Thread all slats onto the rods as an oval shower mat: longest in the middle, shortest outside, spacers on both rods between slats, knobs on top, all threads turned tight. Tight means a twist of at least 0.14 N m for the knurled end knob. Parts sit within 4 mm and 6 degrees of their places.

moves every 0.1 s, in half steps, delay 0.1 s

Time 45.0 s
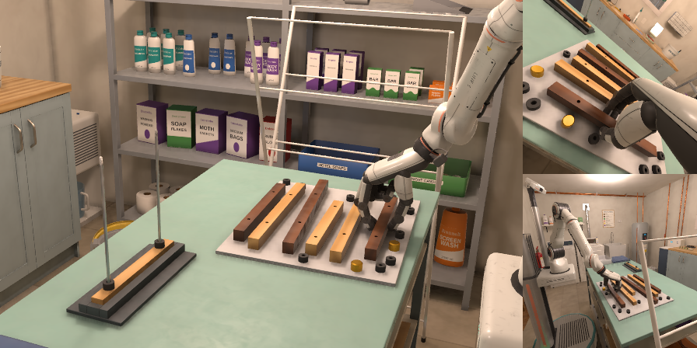C520 R575659600500600500406500534025t521543676i534590678m509588678r486557594l470556584e618515530

Rt500498500i500495500m500500499
Rt500507498i499498499m500496498r500500499
Rt502522494i498494497m499490496r500500496l500501497
Rt503533489i498488495m499485494l501500496
Rt503533488i498486495m499484493r500500496l501501496
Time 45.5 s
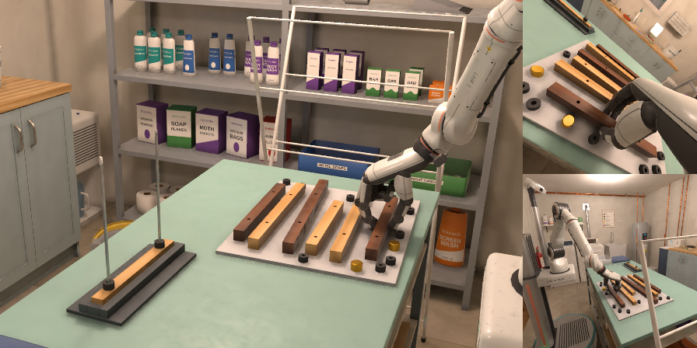C520 R575659600500600500406500534021t521544676i533587678m509586677r486557593l470556583e618515530

Rt503532489r500500496l501501496
Rt503531489r500500496
Rr500501496l500501497
Rr500501496l500501497
R500494500
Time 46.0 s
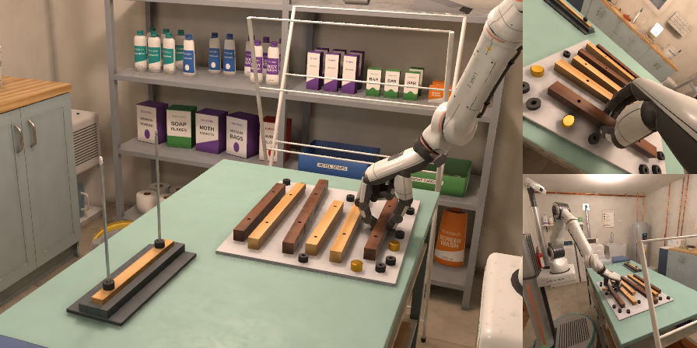C520 R575659600500600500406500534019t522545676i533586677m509586677r486557586l470557577e618515530

R500472500r500501496l500501497
R498446497
R484428489
R465422481r499502498l500501499
R441432472
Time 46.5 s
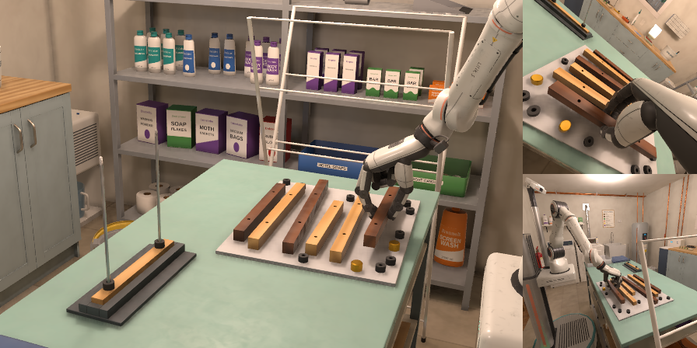C520 R574649600500600500406500534019t522545676i533587677m509586677r486558581l469559573e619511523

R419442464500502500500
R408450459
R407450458
R407450458
R407450458
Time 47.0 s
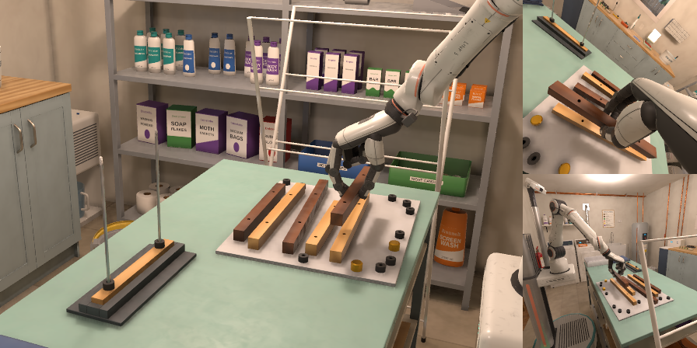C520 R552633591501600500406501535019t522545676i533587677m509586677r486560580l469560573e615505509

R410450458
R410450458
R410450458
R407448458
R411450460500502503500
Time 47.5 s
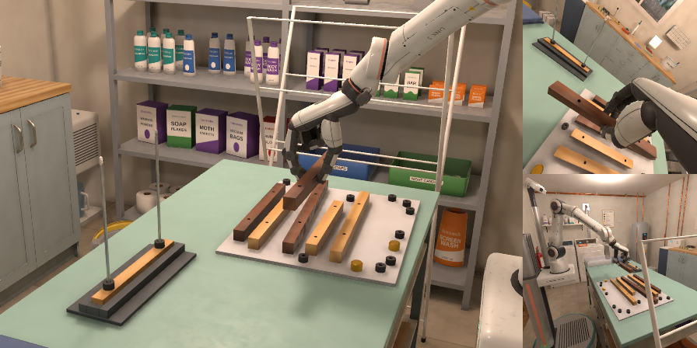C520 R527620580501600500406501535019t522545676i533587677m509586677r486560580l469560573e612504501

R411450460
R409450456
R410450458
R409450456
R410450458
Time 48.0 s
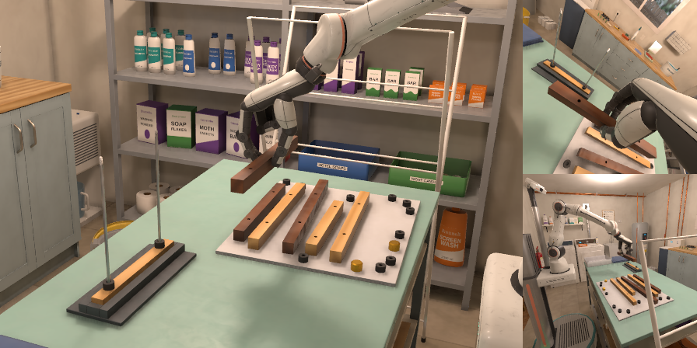C520 R501607569501600500407501536019t522545676i533587677m509586677r486560580l469560573e606504499

R410450458
R410448458500500503500
R413450458500502503500
R413450458
R410450458500502503500
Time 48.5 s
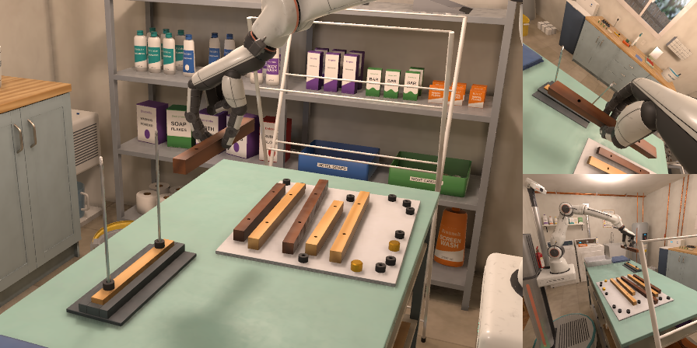C520 R476594558501600500407501537019t522545676i533587677m509586677r486560580l469560573e595508499

R412452461
R410448458
R413450458
R418454462
R419454464
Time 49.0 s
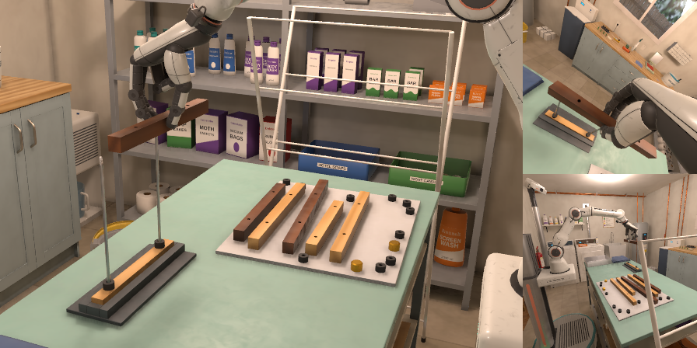C520 R451581547501600500407501538019t522545676i533587677m509586677r486560580l469560573e579516500

R434462470
R454472480
R477484490
R496492498
Rt502531489m499483493r500502499
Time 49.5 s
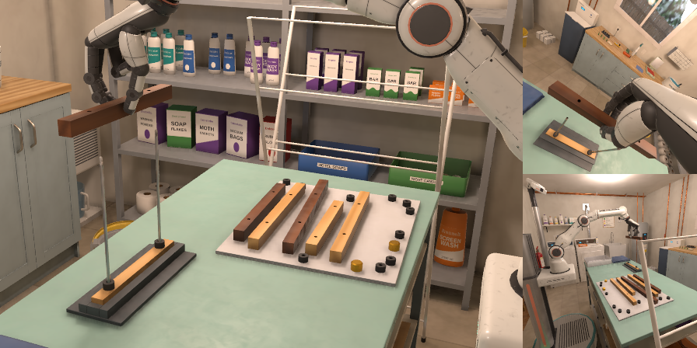C520 R434573540501600500407500538019t522545676i533587677m509586677r486560580l469560573e564529501

hold
hold
hold
hold
R506496501
hold
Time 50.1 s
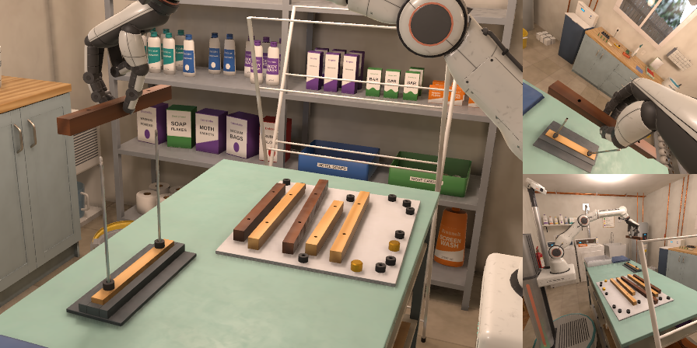C520 R434573540500600500407500538019t522545676i533586677m509586678r486561579l469560573e564528501

hold
R503498500
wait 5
R509510498501498502500
R515526496502498503500
R516534495504498505500
